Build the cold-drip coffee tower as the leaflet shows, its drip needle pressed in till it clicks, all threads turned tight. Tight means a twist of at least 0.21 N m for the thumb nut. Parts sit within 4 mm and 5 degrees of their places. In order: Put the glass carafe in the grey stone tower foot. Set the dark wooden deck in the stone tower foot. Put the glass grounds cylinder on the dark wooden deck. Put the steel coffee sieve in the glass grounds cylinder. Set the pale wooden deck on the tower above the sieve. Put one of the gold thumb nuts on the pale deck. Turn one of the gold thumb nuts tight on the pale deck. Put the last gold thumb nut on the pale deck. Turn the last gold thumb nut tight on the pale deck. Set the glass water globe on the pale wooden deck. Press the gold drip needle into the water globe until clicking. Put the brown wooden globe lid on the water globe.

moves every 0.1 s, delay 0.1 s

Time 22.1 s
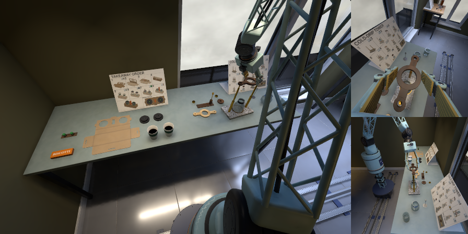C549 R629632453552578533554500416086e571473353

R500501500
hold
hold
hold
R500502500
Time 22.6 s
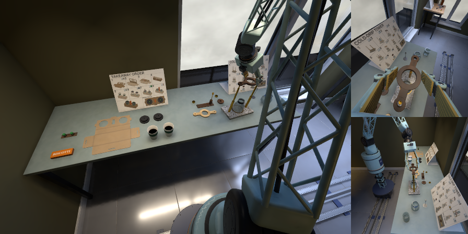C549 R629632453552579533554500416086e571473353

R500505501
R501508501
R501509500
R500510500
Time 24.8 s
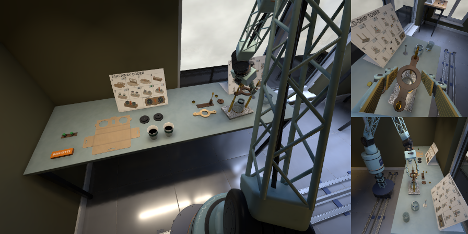C549 R629655453552579533553500416086e574486367

R500527499
R500521499
R500516500
R499510500
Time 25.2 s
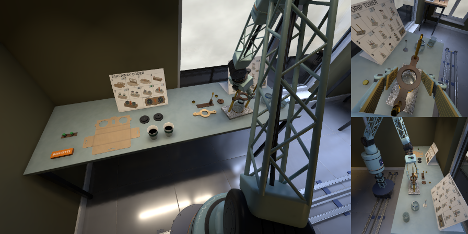C549 R629667453552579533554500416086e575494374

R500508500
R500505499
R500502500
R500501500
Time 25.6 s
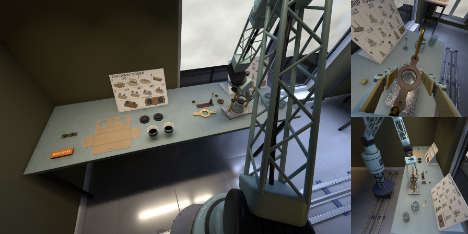C549 R629670453552579533554500416086e576496376

hold
hold
R500502500500500500513
hold
hold
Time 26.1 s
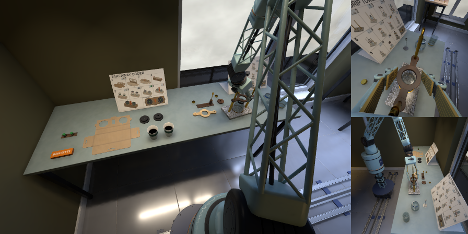C549 R629670453552579533554500416086e576496376

hold
R500499500
hold
hold
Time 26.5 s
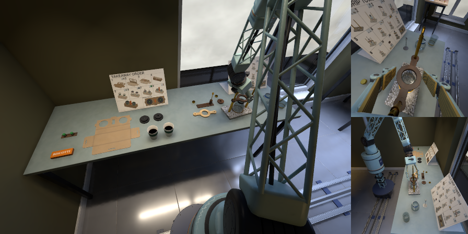C549 R629670453552579533554500416099e576497376

hold
R493489496
R490478493500500500497
R503470498
R524473507499501500495
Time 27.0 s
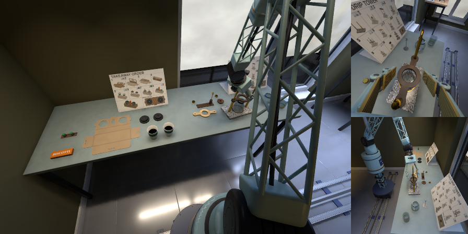C549 R627666452552579533554500416099e574493374

R541480515499503500500
R549483519501505499497
R552487522501506498500
R553488522501506498497
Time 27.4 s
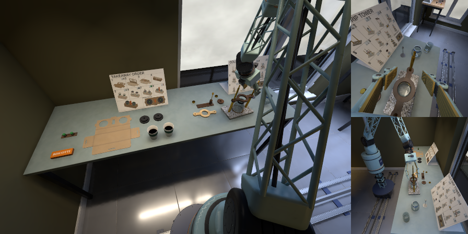C549 R641657457553579531550500414091e581490370

R553488521502506498500
R554489520502506497497
R555493517502506497500
R556498515502506497500
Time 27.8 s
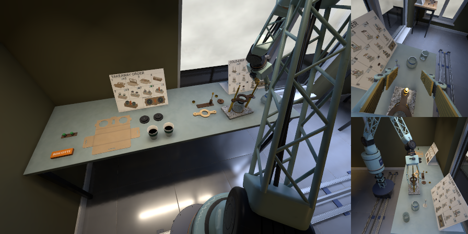C549 R663652465556578526542500409085e591495371

R557504510502506497500
R556511505502506496500
R552521497502506496500
R547530490502506496497
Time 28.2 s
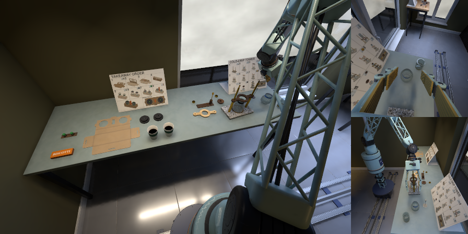C549 R686653470560577521534499406085e602505375

R540537483502506496500
R536540481501505497500
R531538483
R528534488
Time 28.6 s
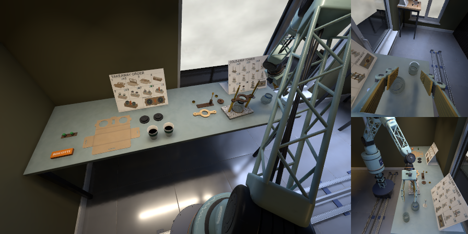C549 R703667465563576516525500403082e614517378

R520525494501500498500
R514517499
R507509501
R503504501
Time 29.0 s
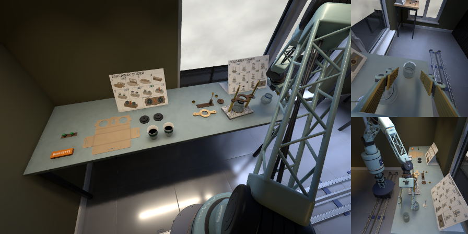C549 R713678462564575516524500403082e621526380

hold
hold
R506507502
R514515503
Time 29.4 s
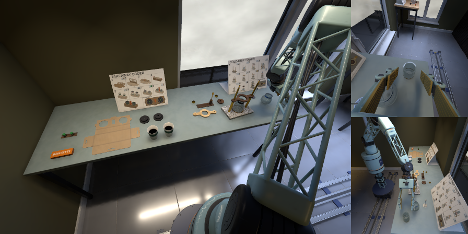C549 R713679462565575516525500403082e621527380

R519522504
R519521505
R517517505
R514515503
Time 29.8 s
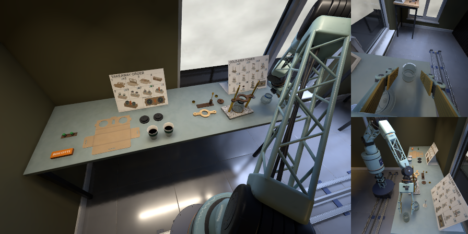C549 R720686464564575516524500403082e626535382

R511511502
R508508502
R505505502
hold
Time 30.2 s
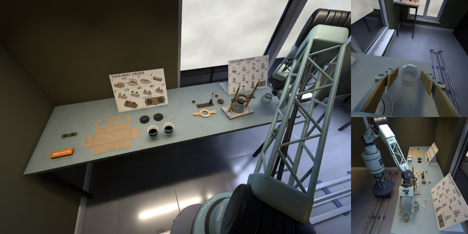C549 R725692465564575516524500403082e629542383

hold
R500500500500499500460
R500500500500499500460
R500500500500500500460
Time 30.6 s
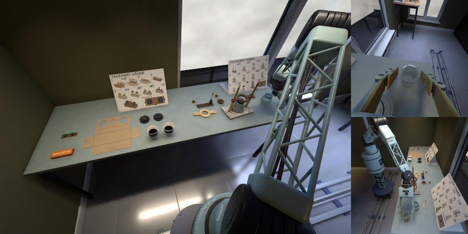C549 R725692465565575516525500403082e630542383

R500500500500500500460
R500500500500500500460
R500500500500500500490
R500500500500500500490
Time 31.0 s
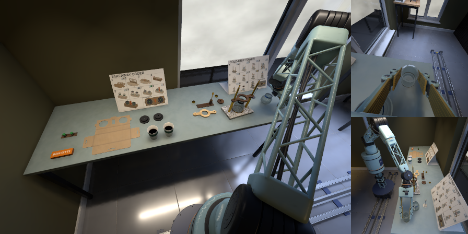C549 R725692465565575517525500403058e630542383

R500500500500500500490
hold
hold
hold
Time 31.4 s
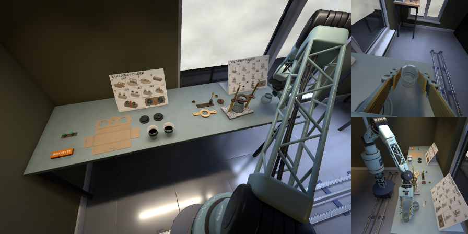C549 R725692465564575517525500403058e630542383

hold
R497486499
R492472497
R479461492
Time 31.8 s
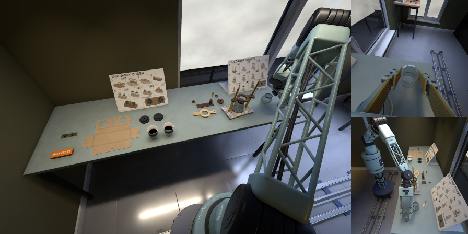C549 R724689464565574517525500403058e629540382

R466462487499499501500
R458464485499498500500
R456464483499497501500
R456467482498496501500
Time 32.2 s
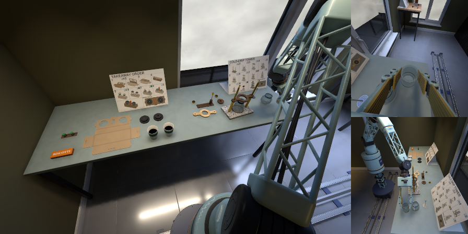C549 R711673460565573521529501404058e621522378

R456467482498496501500
R456466483498496501500
R456467483498496502500
R455466483498496502500
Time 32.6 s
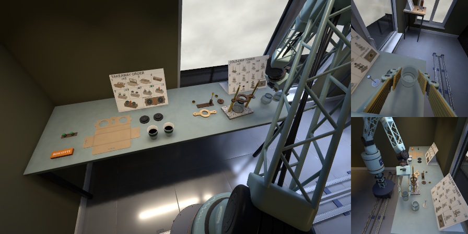C549 R692659453563573525536501407058e610504370

R455467483498496501500
R454468484498496501500
R453470486499497501500
R451473488499498501500
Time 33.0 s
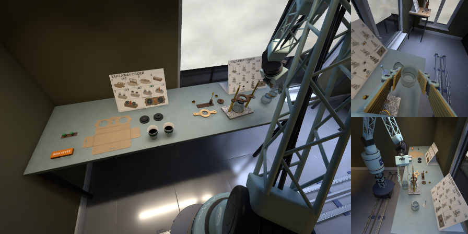C549 R673646446561574529543501410058e597487361

R448477491
R446485497498500500500
R445494504
R447508514
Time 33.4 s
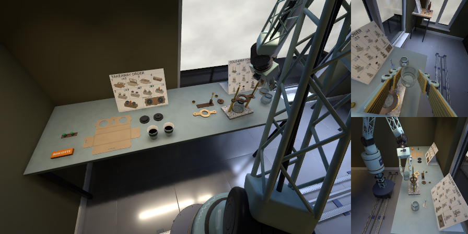C549 R651637443560574530545500411058e583477355

R451519520499500501500
R459525522
R468524518
R480521511
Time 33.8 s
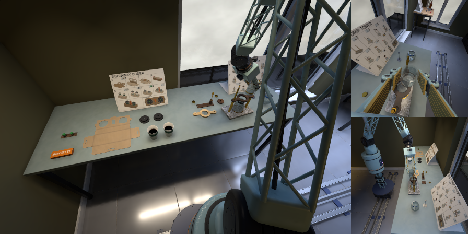C549 R633645450561574528544499410058e571481363

R491517505
R497510501
R499504500
hold
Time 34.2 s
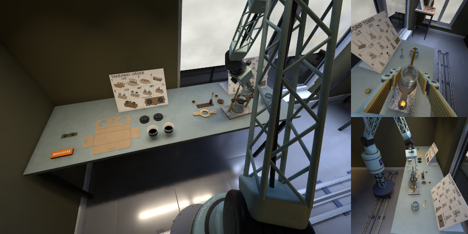C549 R629651453560574530544500410058e569486368

hold
hold
R500507500
R500514500
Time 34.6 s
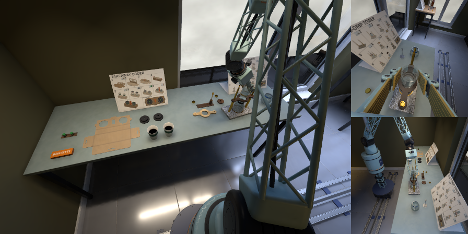C549 R629651453560575530545500410058e569486368

R500516501
R499513500
R500510500
R500508500
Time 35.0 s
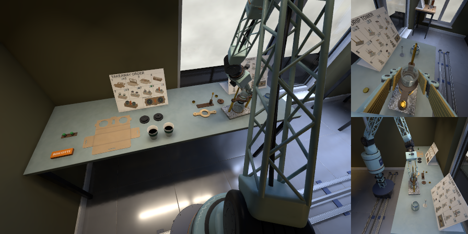C549 R629657453560574529544500410058e569490372

R500505500
hold
R500501500
hold
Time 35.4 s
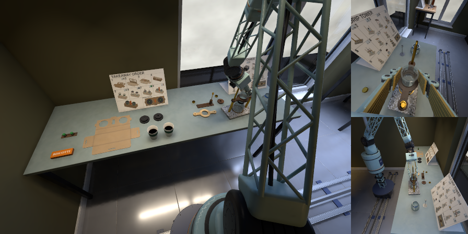C549 R629659453560575530545500410058e570492373

hold
R500501500500500500514
hold
hold
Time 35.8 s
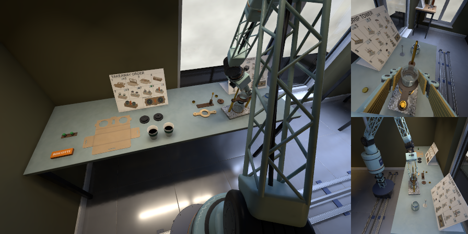C549 R629659453560575530544500410061e570492373

hold
hold
hold
R492490496
R485479494500500500497
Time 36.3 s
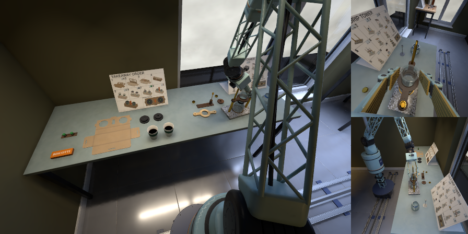C549 R629660453560575530544500410072e570492373

R482469502
R488470517500501500488
R499477535499503500500
R510484548500504499491
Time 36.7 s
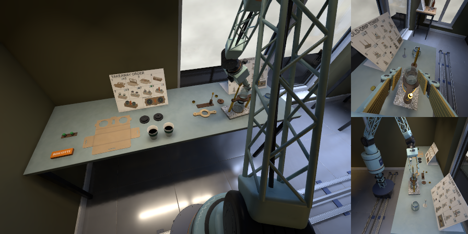C549 R622648456560574530544501410060e565485368

R520493554500505499500
R526499551501504498491
R533507545502503498500
R539516538503503497495
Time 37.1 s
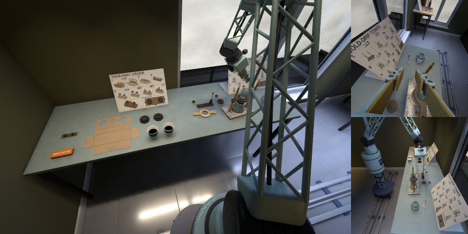C549 R631645477562574524538499407042e567494376

R545525529503502497500
R547529521
R548531515503499498500
R547533513
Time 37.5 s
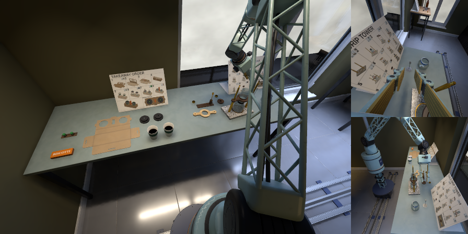C549 R648655488564574522534498406038e576509386

R541532511
R535528510
R526521507
R517515505
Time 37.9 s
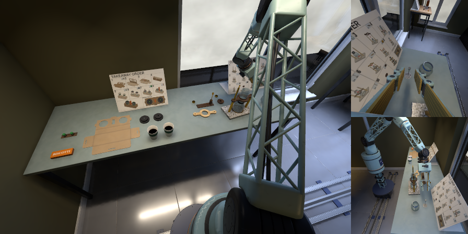C549 R664667493565573522534499406038e587523392

R508509502
R504504501
R502501500
hold
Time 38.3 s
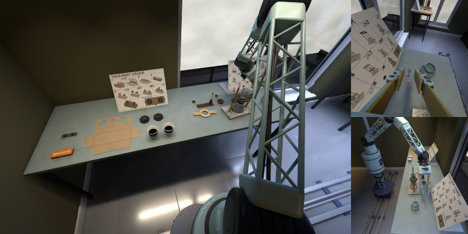C549 R667671494565572524535500406038e590527393

hold
hold
R507507502
R514514504
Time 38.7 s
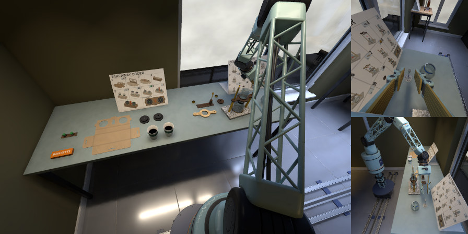C549 R668671494565572524535500406038e590527393

R519521506
R519521506
R516517507
R513515505
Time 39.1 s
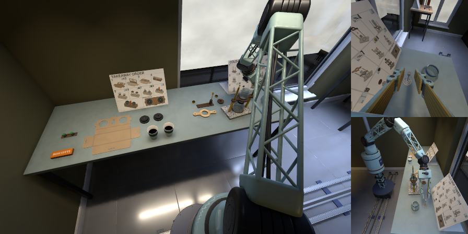C549 R675679497565573523534500406038e595534395

R510511504
R508509502
R505505502
R501501501
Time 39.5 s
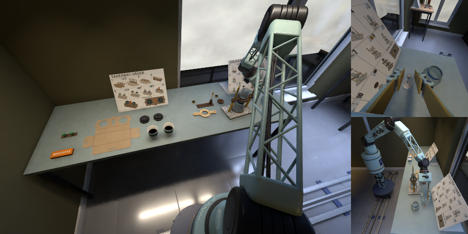C549 R679684498565572524534500406038e598540397

hold
R499500500500500500462
hold
hold
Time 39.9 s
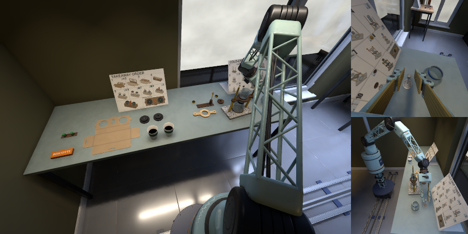C549 R679683498565572524535500406037e598541397

hold
hold
hold
hold
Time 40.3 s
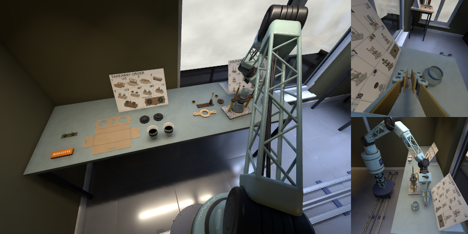C549 R679683498565572524535500406012e598541397

hold
R498485499
R494470498
R482458492
R472458488
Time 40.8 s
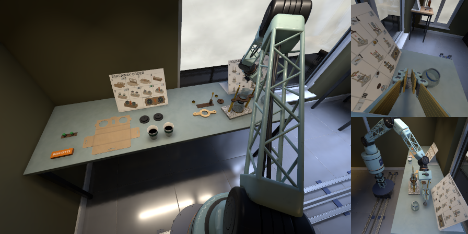C549 R677675498565572525535501406012e597536396

R465457485499500500500
R463457483498499500500
R462458483498499501500
R462458484498499501500
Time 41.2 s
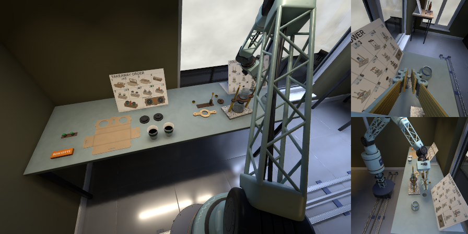C549 R663658491565571527538501407012e588517388

R462458484498499501500
R463458483
R463458481498499501500
R463459479498499501500
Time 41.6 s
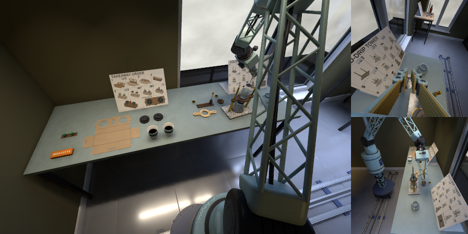C549 R647640484564571529540501408012e577499378

R465461475499499501500
R467464470499499501500
R473471461498499500500
R480480454498499500500
